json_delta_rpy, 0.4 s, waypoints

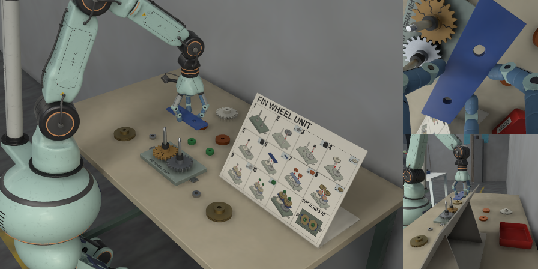R 387 -109 1003, -1 0 -100, 100 0 -1, 52, tips 0 -42 147, 25 16 145, -25 16 145. Base. Camera -530 -1317 1883, 53 66 -54, 78 -62 1

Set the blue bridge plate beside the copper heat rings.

{"arm": {"position": {"x": 94.5, "y": 29.4, "z": -50.3}, "rotation": {"roll": 0.1, "pitch": -0.4, "yaw": 0.0}, "grip": 0.26, "thumb": {"thumb_x": 0.0, "thumb_y": 23.7, "thumb_z": -6.6}, "index": {"index_x": -7.0, "index_y": -17.0, "index_z": -5.1}, "middle": {"middle_x": 6.4, "middle_y": -17.1, "middle_z": -5.0}}, "base": {"forward": -0.1, "left": 0.2, "turn_left": 0.0}}
